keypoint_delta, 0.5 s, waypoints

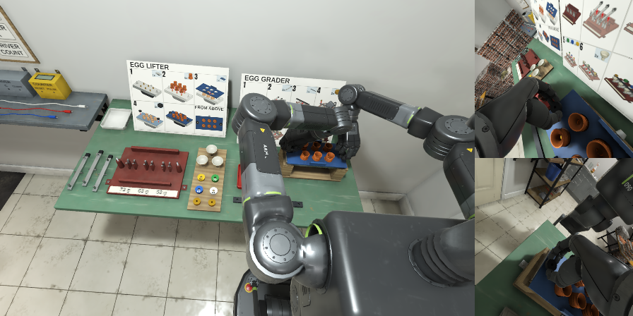R 440 716 552, -1 100 1, 9 1 -100, 19, tips 14 30 124, 23 64 124, 5 63 125, -10 40 63, -21 40 57. L 241 716 565, 0 100 0, 97 0 -25, 18, tips 16 -30 124, 23 -62 124, 6 -63 125, -10 -40 64, -21 -40 57. Base. Camera 842, 4 81 58, 100 -4 0

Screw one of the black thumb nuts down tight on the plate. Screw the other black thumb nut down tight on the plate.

R501500498525501474476500528t504525491i498489497m500488496r500501495l500501496 L500500500468499487534499514t501476491i498510496m500512495r500499495l500500497 B500500500
